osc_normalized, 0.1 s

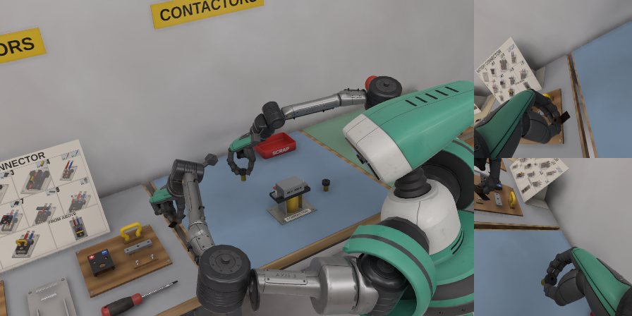R 648 -105 121, 1 0 -100, 97 23 1, 19, tips 15 30 124, 24 63 125, 7 64 125, -10 40 59, -21 39 53. L 674 180 122, 0 -1 -100, -100 7 0, 8, tips 15 -35 125, 24 -58 125, 6 -56 125, -10 -43 56, -22 -42 51. Base. Camera -110 856 896, 54 -67 -51, -81 -58 -9

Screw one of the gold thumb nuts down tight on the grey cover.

[-0.144, 0.014, 0.045, 0.001, -0.001, 0.074, 0.92, 0.000, 0.000, 0.000, 0.000, 0.000, 0.000, 0.000, 0.000, 0.000, 0.000, 0.000, 0.000, 0.000, 0.000, 0.000, 0.000, 0.000, 0.000, 0.000, 0.000, 0.000, 1.00, 0.000, 0.000, 0.000, 0.000, 0.000, 0.000, 0.000, 0.000, 0.000, 0.000, 0.000, 0.000, 0.000, 0.000, 0.000, 0.000, 0.000, 0.000]
